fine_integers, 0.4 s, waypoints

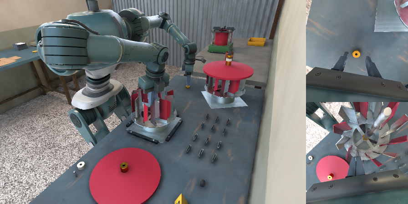R 321 -68 179, -21 7 -98, 42 91 -3, 0. L 295 422 51, 0 0 -100, 34 -94 0, 52. Base. Camera 663 -596 561, -46 72 -52, 86 51 -6
32109,-6760,17939,-6344,-28551,-307,25,29500,42181,5055,-30926,-5369,11,5225,0,0,0

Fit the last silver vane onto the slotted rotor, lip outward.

32123,-6737,17081,-6361,-28552,-319,25,29495,42172,5063,-30928,-5367,11,5225,-16,6,0
